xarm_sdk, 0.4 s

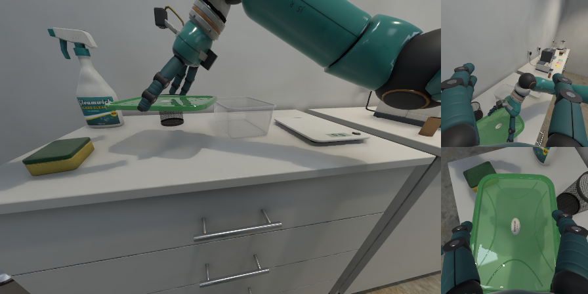R 547 48 116, 21 58 -79, 96 -28 4, 126, tips 0 -80 142, 12 70 148, -12 82 142. L 458 57 414, 59 -80 -7, -81 -59 -4, 126, tips 0 75 145, 12 -74 147, -12 -74 147. Camera 191 -15 158, 89 -15 -44, -17 -99 0
right.set_servo_cartesian([546.8, 47.8, 115.6, 177.1, -38.1, 75.2])
right.set_gripper_position(850)
right.move_thumb(0.0, -80.1, 142.5)
right.move_index(11.5, 70.3, 147.6)
right.move_middle(-11.5, 82.4, 142.1)
left.set_servo_cartesian([458.3, 57.3, 414.2, -153.2, -85.5, -80.6])
left.set_gripper_position(850)
left.move_thumb(0.0, 75.2, 145.4)
left.move_index(11.5, -74.1, 146.5)
left.move_middle(-11.5, -74.1, 146.5)

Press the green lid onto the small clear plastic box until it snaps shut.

right.set_servo_cartesian([573.4, -1.0, 143.3, 177.5, -37.9, 57.7])
right.set_gripper_position(840)
right.move_thumb(0.0, -75.3, 145.1)
right.move_index(11.5, 69.9, 147.7)
right.move_middle(-11.5, 74.8, 145.4)
left.set_servo_cartesian([458.3, 57.1, 414.3, -153.2, -85.5, -80.6])
